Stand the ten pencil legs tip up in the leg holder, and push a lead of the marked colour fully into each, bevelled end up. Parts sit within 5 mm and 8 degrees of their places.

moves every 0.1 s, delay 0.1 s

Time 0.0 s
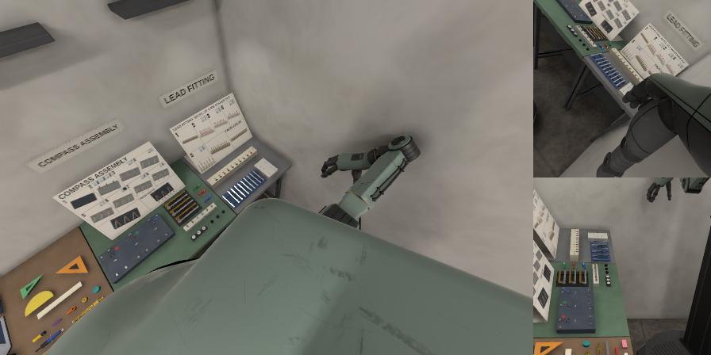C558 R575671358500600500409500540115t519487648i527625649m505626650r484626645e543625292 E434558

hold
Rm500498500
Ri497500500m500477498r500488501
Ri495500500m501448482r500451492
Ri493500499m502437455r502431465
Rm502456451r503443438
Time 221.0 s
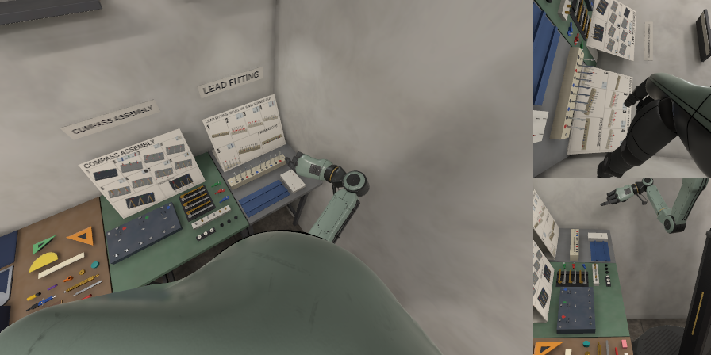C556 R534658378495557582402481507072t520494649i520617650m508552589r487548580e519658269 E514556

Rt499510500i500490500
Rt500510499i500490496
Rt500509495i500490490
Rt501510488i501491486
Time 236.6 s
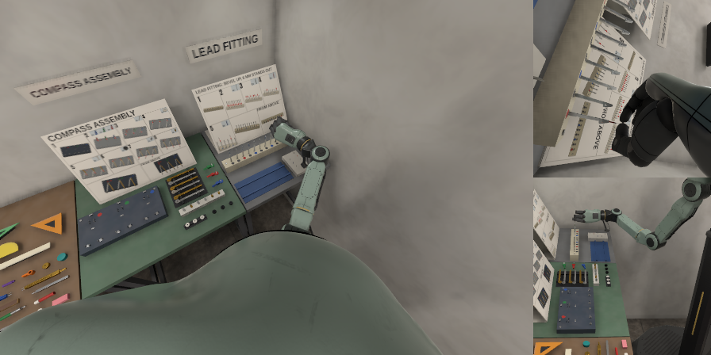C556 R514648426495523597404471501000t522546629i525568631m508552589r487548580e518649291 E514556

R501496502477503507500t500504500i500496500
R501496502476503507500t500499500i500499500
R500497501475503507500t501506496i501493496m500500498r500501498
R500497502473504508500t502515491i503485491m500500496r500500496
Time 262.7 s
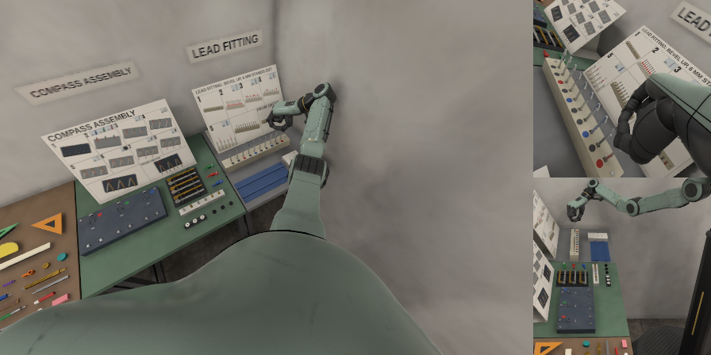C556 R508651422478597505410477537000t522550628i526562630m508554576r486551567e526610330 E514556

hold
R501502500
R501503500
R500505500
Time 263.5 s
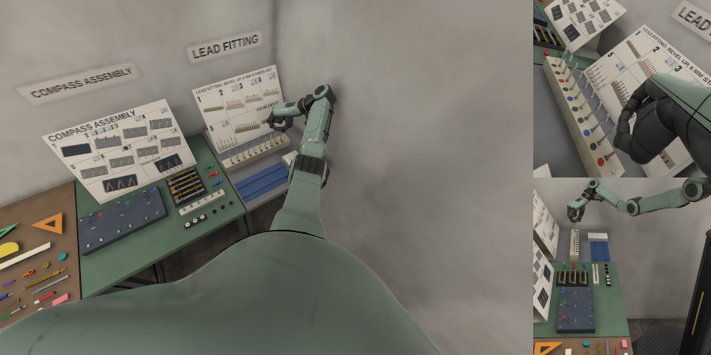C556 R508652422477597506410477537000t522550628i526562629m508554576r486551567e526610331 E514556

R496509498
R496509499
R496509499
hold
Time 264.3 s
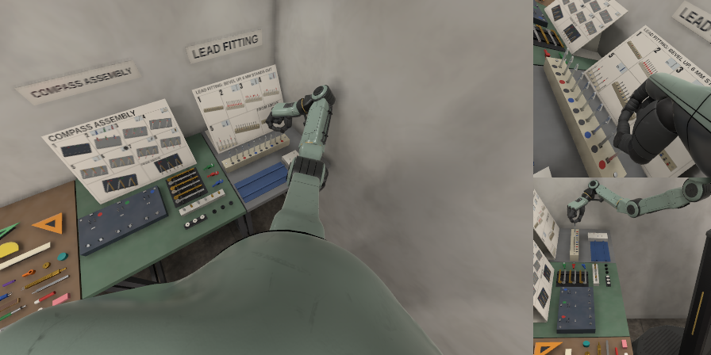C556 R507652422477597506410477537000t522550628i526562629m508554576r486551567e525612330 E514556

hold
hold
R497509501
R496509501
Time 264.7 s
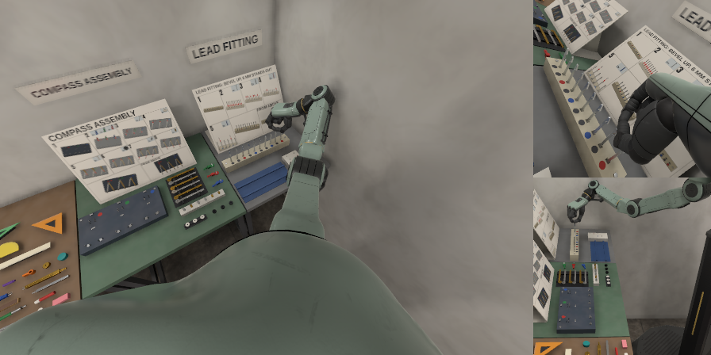C556 R507652422477597506410477537000t522550628i526562629m508554576r486551567e525612330 E514556

Rt503520488i503483489
R497509501t503517490i503485491m500500501r500500501
Rt502515492i502487493m500500502
Rt502512494i502490495r501499502
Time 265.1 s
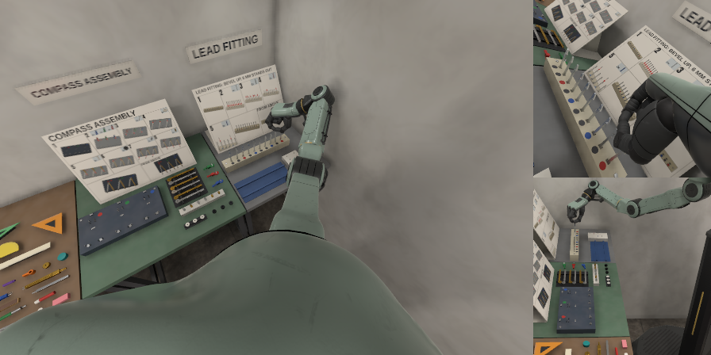C556 R507652422477597506410477537000t522550628i526562629m508554576r486551568e525612330 E514556

Rt501509495i501492496m500499503r501499503
R498510501t501506497i501495498m500499503r500499503
R498511501t501504499i500498500m500499504r500499503
R499511500m500500504r500499504
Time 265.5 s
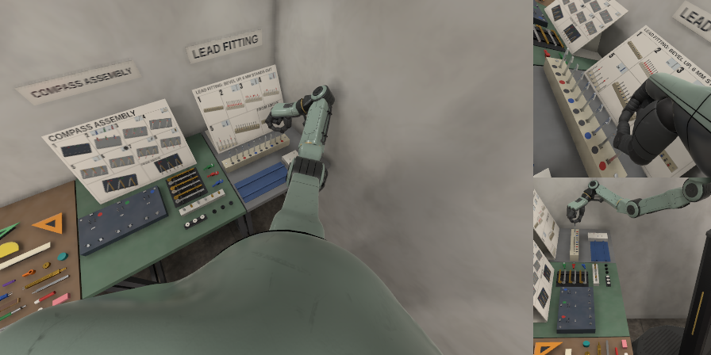C556 R507652422477597506410477537000t522549627i526562628m508553580r486550571e525612330 E514556

R500512500i500497500m500500504
R500513501t501505499
R500514501i501496500
Rt501506498i501495499
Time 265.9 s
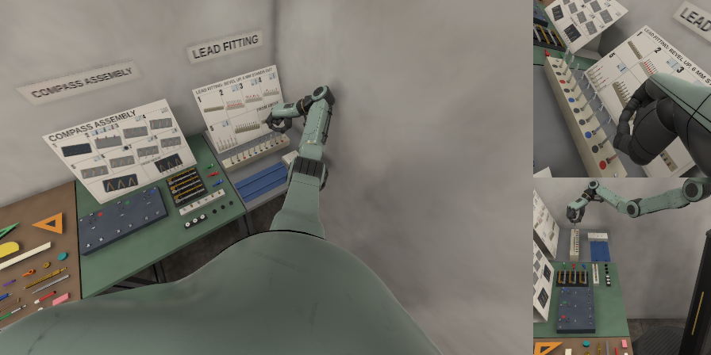C556 R507653422477597506410477537000t522549627i525563628m508552584r487549575e525612330 E514556

Rt501507498
Ri500494499m500500499
Rt501508497r500500499
Ri501493498
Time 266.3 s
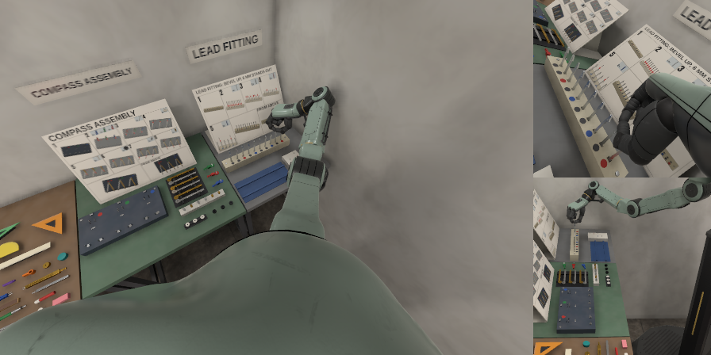C556 R507653422477597506410477537000t522549627i525563628m508553584r487549575e525612330 E514556

Rt501509497m500500499
R498511501t501510496i501492497
R498511501t502510496
R498512501t502511496i502491497m500500499r500500499
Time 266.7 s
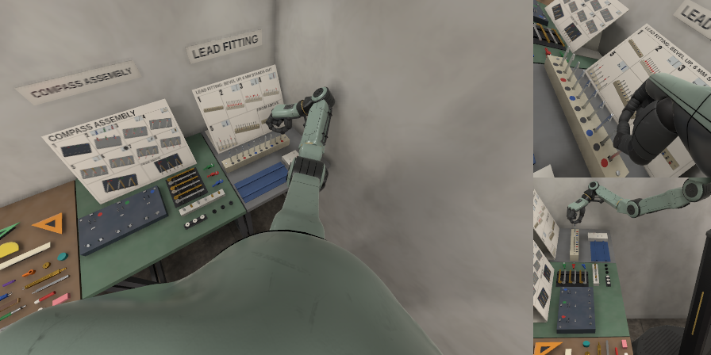C556 R507654422477597506410477537000t522549627i525562628m508553583r487549574e525612330 E514556

R498512501t502511495i502491496
R499512501t502512495i502490496m500500499
R499512501i499490496
R500512500t501512495m500500499r500501499
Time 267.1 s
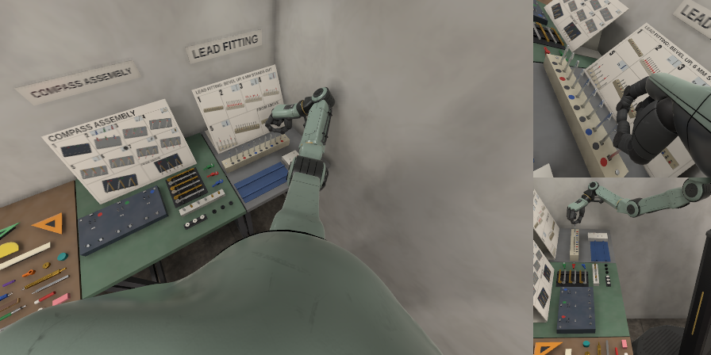C556 R507654422477597506410477537000t523550627i531561627m508553582r487549573e525611330 E514556

R500512500t502512494
R501512501t503513494i498489496
R501512502i499489495m500500499r500500499
Rt504514493i500488494
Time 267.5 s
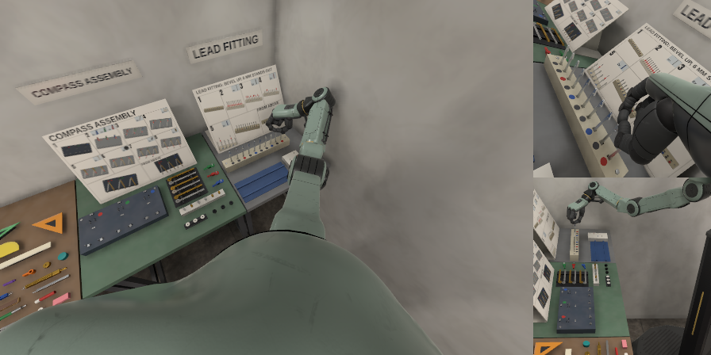C556 R508654422477597506410477537000t521550627i528562628m508553581r487550572e526611331 E514556

Rt504514493i501487493
Ri503486493m500501499r500500499
Rt505515492i503486492
Rt505516492i503485492m500500499
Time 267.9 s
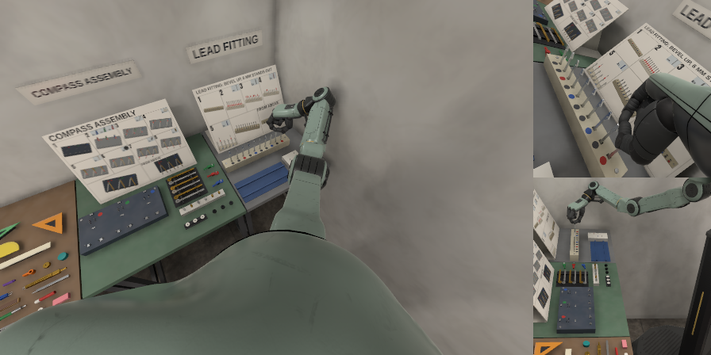C556 R508654423477597506410477537000t520550627i525562629m508553580r487550571e526610331 E514556

Rt505516491m500500499
R499511501t505517491i503484491m500500499r500501499
R500506501t505515493i503486493m500500498r500501498
R501498499t504512495i502489495m500501498r500501498
R503488494501500500500t504510496i502491496m500501498r500501498
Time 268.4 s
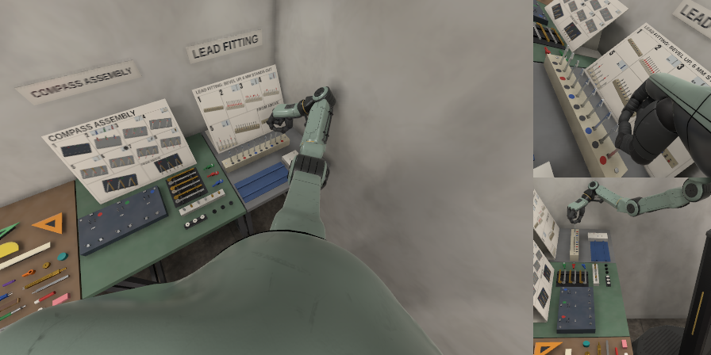C556 R508654422478597505410477537000t520550628i525562629m508553578r487551569e526610330 E514556

R506481490503499500500t504509496i502492496m500500499
R508488485507499498500t503504497i500496497m500499503r500499503
R509499483512499497500t501497499i497502499m500498509r500497508
R510508482516499497500t501493500i497507500m500500509r500498507
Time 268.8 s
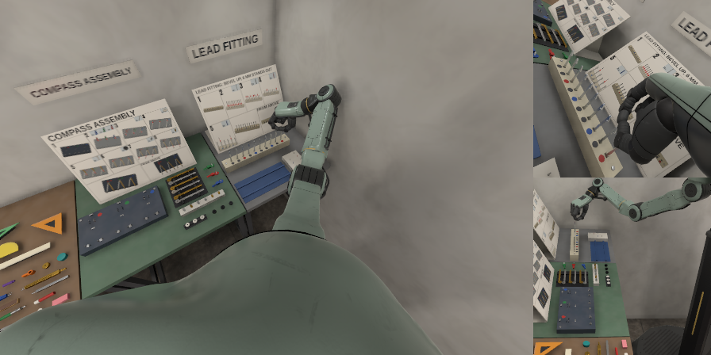C556 R511649417480597513409476535000t522549628i527562630m508553578r487551570e526617326 E514556

R511511480518499496500i498507501m500500508r500499507
R512512478520499495500i498505501m500500505r500499505
R513513475523498495500
R515515473525498494500
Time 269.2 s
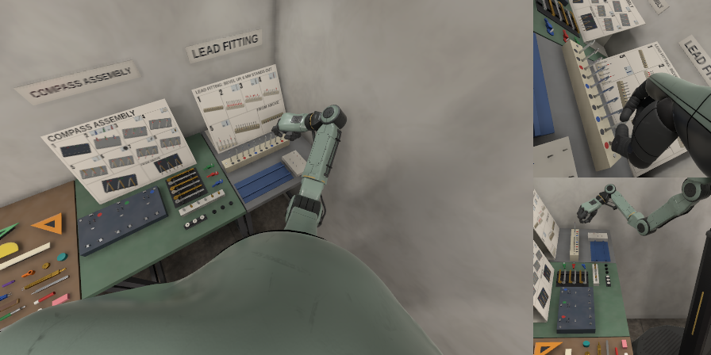C556 R517652409486590541407473526000t522543628i525570630m508553589r487548579e525635310 E514556

R516517471527499494500
R516518470528499494500
R516518469528498493500
R516518471527498493500
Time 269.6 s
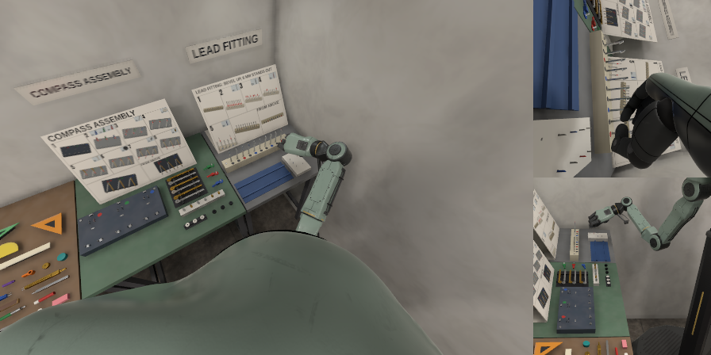C556 R524658398492567573404474513000t522543628i524570630m508552589r487548579e522651286 E514556

R515519474526499494500
R513522479525499495500
R510523484522499496500
R505521491515500497500
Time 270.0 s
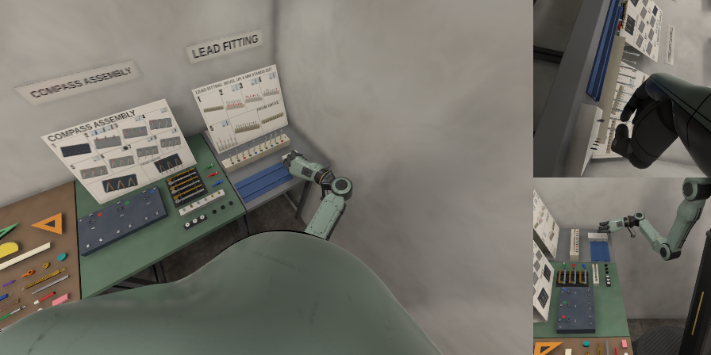C556 R530666388494535594402480502000t522543628i524570630m508552589r487548579e516659268 E514556

R502516497508501499500
R500508500
R500503500501500500500
hold
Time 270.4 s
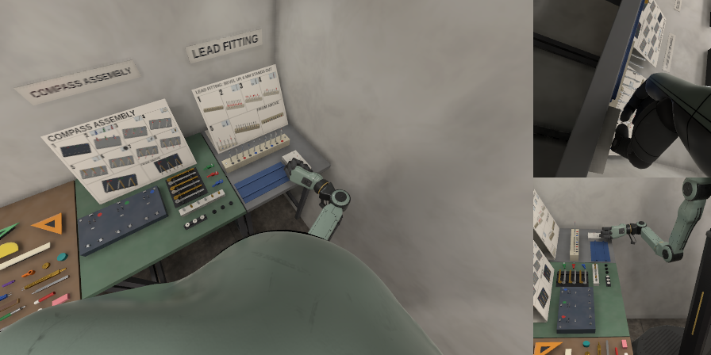C556 R531670386495524597402481500000t522543628i524570630m508552589r487548579e514660263 E514556

hold
R500502500
R499505500
R499506500
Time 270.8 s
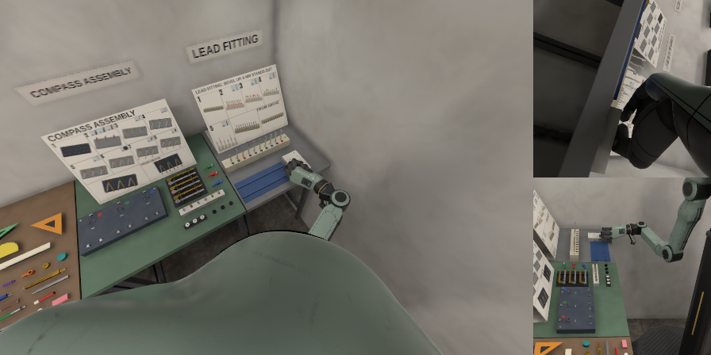C556 R531671386495524597402481500000t522543628i524570630m508552589r487548579e514660263 E514556

R500506500
hold
hold
Rt502502500i500499500
Rt502505500i501495500
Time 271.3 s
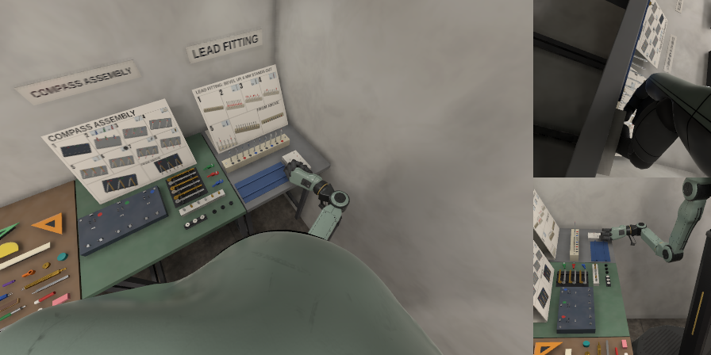C556 R531672387495524597402482500000t521544628i524570630m508552589r487548579e514660263 E514556

hold
Ri500495500
Rt501504500i500496500
Rt501501499i500499499
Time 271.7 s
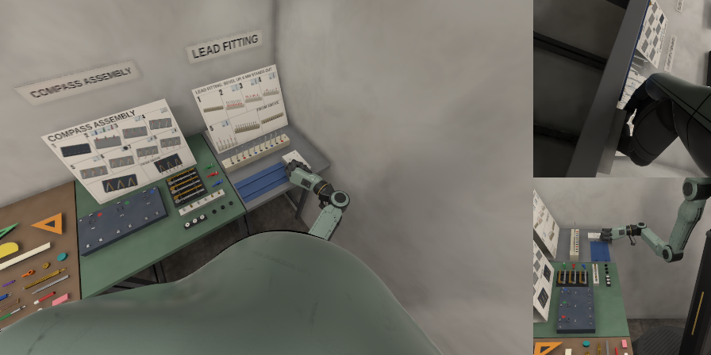C556 R531673387496524597402482500000t521547628i525565631m508552589r487548579e514660263 E514556

R499502500500500500500t502503498i501497498m500500498r500500498
Rt502503498i501496498m500500496r500500496
Rt502504499
Rm500500496r500500496
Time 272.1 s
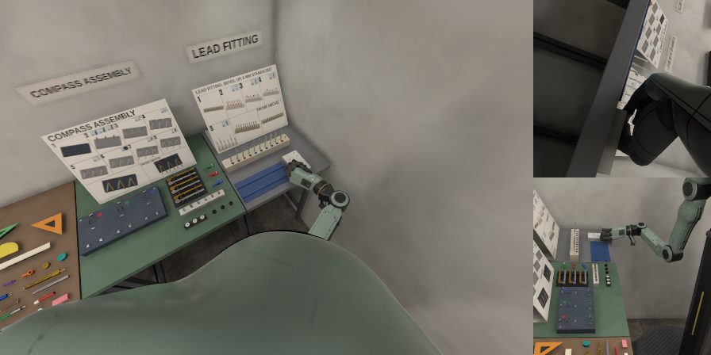C556 R531673387496524597402482500000t521548628i525563630m508553587r487548577e514660263 E514556

R500499500m500500496r500500497
R500496500m500500496r500500497
R500489500498500500500m500500496r500501498
R498481501495500501500t501502499i500498500r500501498
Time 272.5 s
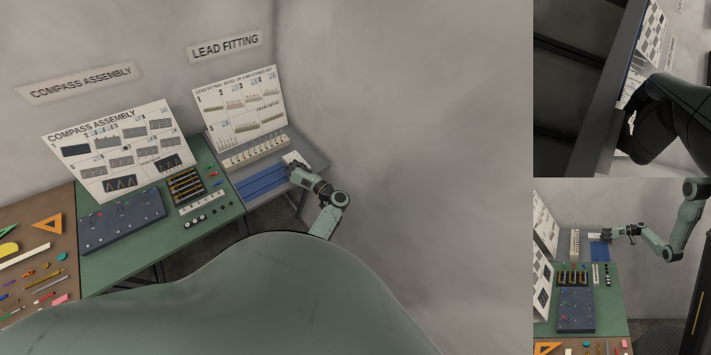C556 R531672386496524597402482500000t521549628i526562630m508553582r487548573e514660263 E514556

R491475507493500501500i500499500m500500499r500502499
R482474513491500500500m500500501r500501500
R473475521490500501500m500500502r500500501
R466475526489500501500
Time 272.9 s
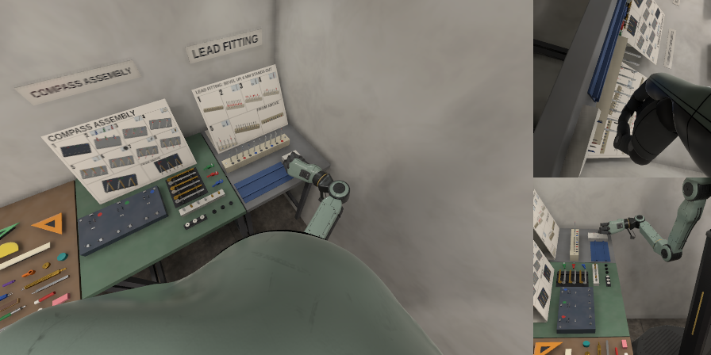C556 R527663389496534594402481502000t521549629i525562630m508553580r487550571e514659266 E514556

R463475527489500501500i500499499
R462476527489499501500t501503498
R463476528489499501500i500498499m500500499r500501499
R464479530489500501500m500501498
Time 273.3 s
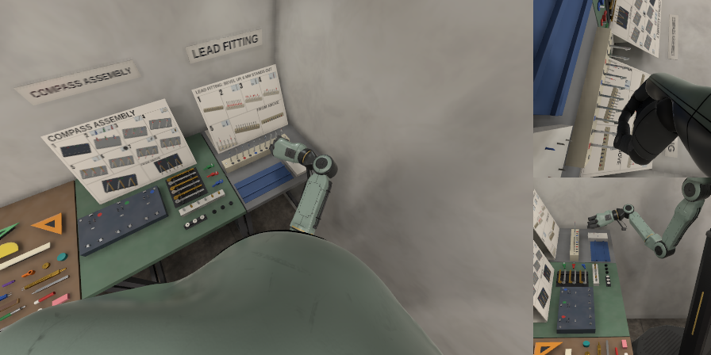C556 R511653401495549587402481505000t521549628i525563630m508553581r487550572e514656278 E514556

R469489531490500501500
R476499530492499501500t501504498
R485506521495499501500
R493508511498500500500m500499501
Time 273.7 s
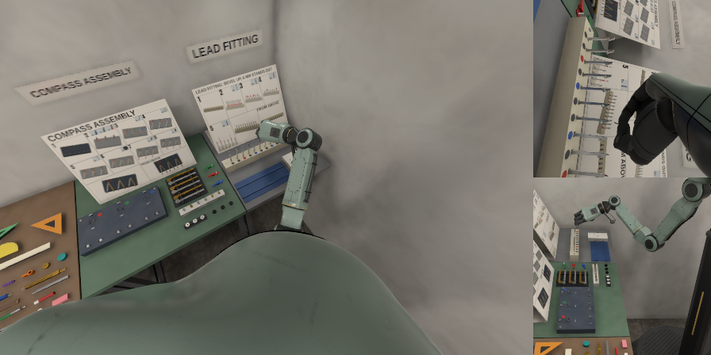C556 R498648414494562578402481508000t521549628i525562630m508554579r487551571e513649294 E514556

R499506503
R500502500500500500500
Rt501503498m500500499
Rt501502499i500499500m500501500
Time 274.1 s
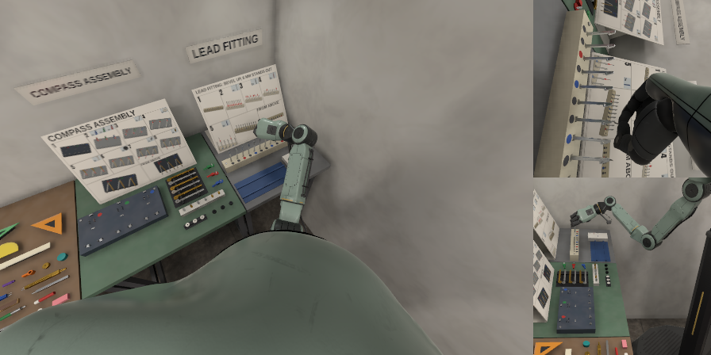C556 R496650417494564577402481509000t521549628i525562630m508553580r487551571e512648296 E514556

Rm500500501r500499501
R500501499
R500502499
R500502499
hold
